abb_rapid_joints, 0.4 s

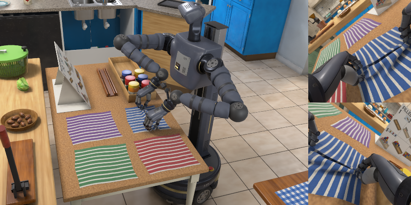R joints 100 6 -113 126 56 -94 145, 390 18 17, 7 9 -99, 95 -31 4, 0, tips 16 45 122, 21 58 125, 4 57 125, -12 53 121, -28 55 109. L joints 57 69 -71 133 48 -59 54, 443 195 15, 0 -11 -99, -95 30 -3, 22, tips 15 -29 124, 21 -65 125, 4 -67 125, -13 -66 122, -27 -68 109. Torso joints 581. Base. Camera 1258 1371 1035, -49 -70 -52, -84 54 5
T_ROB_R: MoveAbsJ [99.5,5.5,-112.6,126.1,55.7,-94.3,144.8], vmax, fine, tool0;
T_ROB_R: g_MoveTo 0.0;
T_ROB_R: Set_thumb [16.0,45.1,121.6];
T_ROB_R: Set_index [20.8,58.5,125.4];
T_ROB_R: Set_middle [4.4,56.8,124.5];
T_ROB_R: Set_ring [-12.4,52.6,121.5];
T_ROB_R: Set_little [-28.1,54.7,109.5];
T_ROB_L: MoveAbsJ [57.3,69.3,-70.9,133.2,47.5,-58.8,54.1], vmax, fine, tool0;
T_ROB_L: g_MoveTo 22.2;
T_ROB_L: Set_thumb [14.8,-28.6,123.7];
T_ROB_L: Set_index [20.6,-64.8,125.0];
T_ROB_L: Set_middle [3.7,-66.8,124.9];
T_ROB_L: Set_ring [-12.6,-65.7,121.9];
T_ROB_L: Set_little [-27.3,-67.5,109.5];
Set_torso [581.3];
Set_base [0.0,0.0,0.0];

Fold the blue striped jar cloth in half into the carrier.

T_ROB_R: MoveAbsJ [100.1,5.6,-111.6,126.0,56.7,-94.5,144.2], vmax, fine, tool0;
T_ROB_R: Set_thumb [17.0,56.0,116.6];
T_ROB_R: Set_index [20.1,47.2,121.3];
T_ROB_R: Set_middle [4.5,53.2,123.0];
T_ROB_R: Set_ring [-12.4,52.3,121.4];
T_ROB_R: Set_little [-28.0,54.6,109.5];
T_ROB_L: MoveAbsJ [57.2,69.4,-71.0,133.1,47.4,-58.6,54.0], vmax, fine, tool0;
T_ROB_L: g_MoveTo 45.8;
T_ROB_L: Set_thumb [15.0,-12.2,124.9];
T_ROB_L: Set_index [20.6,-72.2,126.0];
T_ROB_L: Set_middle [4.0,-77.7,126.2];
T_ROB_L: Set_ring [-12.6,-72.1,121.9];
T_ROB_L: Set_little [-27.4,-74.4,109.5];
